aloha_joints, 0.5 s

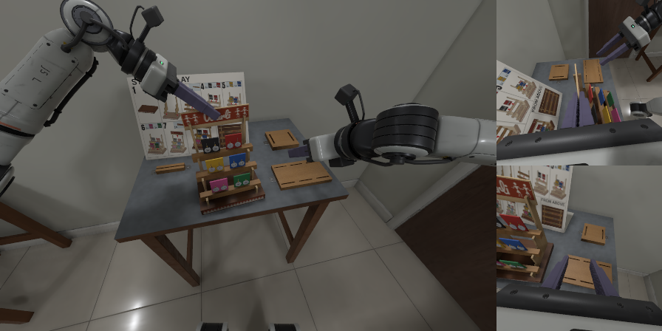R joints 100 56 -96 129 -126 64 65, 527 -151 946, 69 22 -69, 30 -95 0, 53. L joints 80 38 -51 84 -80 82 -27, 570 98 1039, 22 -67 -71, -95 -31 0, 3. Torso joints 275. Base. Head 1 44. Camera 152 1 1248, 72 1 -69, 1 -100 0
[1.404, 0.665, -0.893, 1.461, -1.398, 1.432, -0.478, 0.02, 1.739, 0.977, -1.668, 2.244, -2.192, 1.118, 1.137, 0.41, 0.275, 0.000, 0.000, 0.000, 0.010, 0.767]

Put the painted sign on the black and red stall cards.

[1.390, 0.669, -0.895, 1.469, -1.402, 1.421, -0.482, 0.14, 1.738, 0.976, -1.668, 2.243, -2.192, 1.118, 1.137, 0.41, 0.275, 0.000, 0.000, 0.000, 0.009, 0.767]
